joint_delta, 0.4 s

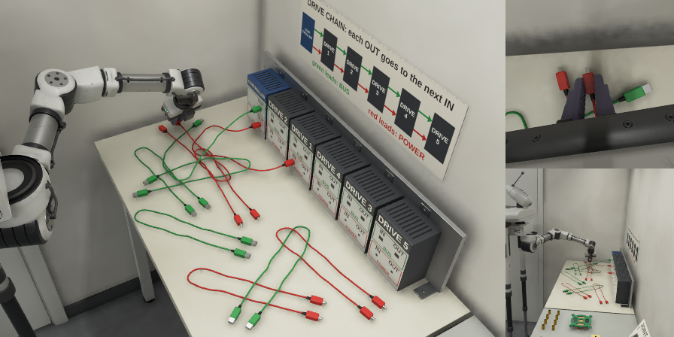R joints -73 99 109 76 -74 -81 -109, 705 477 36, -9 49 -87, 98 21 2, 14. Torso joints 615. Base. Camera 337 -820 1053, 32 66 -68, 90 -43 1

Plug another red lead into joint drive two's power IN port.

R476554452595490531626486 T501 B500500500
